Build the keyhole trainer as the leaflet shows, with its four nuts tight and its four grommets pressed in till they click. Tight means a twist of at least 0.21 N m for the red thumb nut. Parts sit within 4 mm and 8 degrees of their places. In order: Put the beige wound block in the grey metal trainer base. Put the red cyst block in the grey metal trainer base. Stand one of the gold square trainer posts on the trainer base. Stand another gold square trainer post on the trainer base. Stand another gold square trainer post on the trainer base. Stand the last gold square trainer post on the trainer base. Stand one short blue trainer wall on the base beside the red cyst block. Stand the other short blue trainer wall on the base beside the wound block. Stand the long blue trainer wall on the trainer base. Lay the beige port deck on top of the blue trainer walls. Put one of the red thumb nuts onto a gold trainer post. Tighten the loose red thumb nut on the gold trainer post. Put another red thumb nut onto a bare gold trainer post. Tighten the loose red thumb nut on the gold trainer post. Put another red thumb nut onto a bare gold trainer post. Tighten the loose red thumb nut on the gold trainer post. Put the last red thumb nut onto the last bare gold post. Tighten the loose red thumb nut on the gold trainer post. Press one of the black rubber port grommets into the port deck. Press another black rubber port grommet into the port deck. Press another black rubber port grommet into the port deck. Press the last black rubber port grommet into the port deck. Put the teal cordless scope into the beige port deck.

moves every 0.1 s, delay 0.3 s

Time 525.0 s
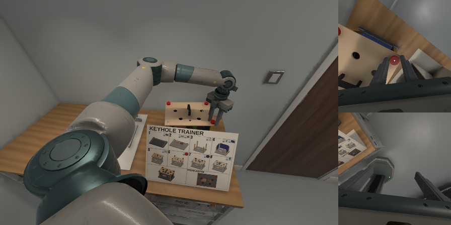C541 R616557259500600500567500426128e638504177 L564636389500600499573499432036e479557386 E547541

L499499500501428500500
L499500499501428500500
L499499499500432500500
L499499499500450500500
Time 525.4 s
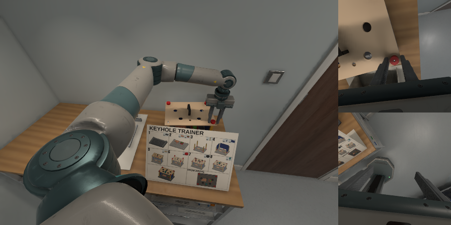C541 R616558259500600500567500426128e638505177 L564637389500600499600500504036e480557385 E547541

hold
hold
L499499499500496500464
hold
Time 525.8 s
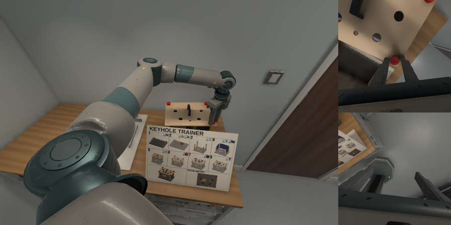C541 R616558259500600500567500426128e638505177 L564637389500600500575500566036e479558385 E547541

hold
hold
hold
hold
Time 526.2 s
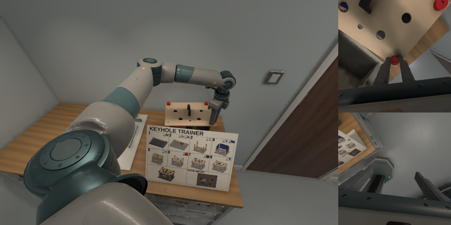C541 R616558259500600500567500426128e638505177 L564637389500600500571500571026e479558385 E547541

L500499499500523500500
L500499499500546500500
L500499499500564500500
L499499499500571500500
L499498499500573500500
L499498499500574500500e503499499
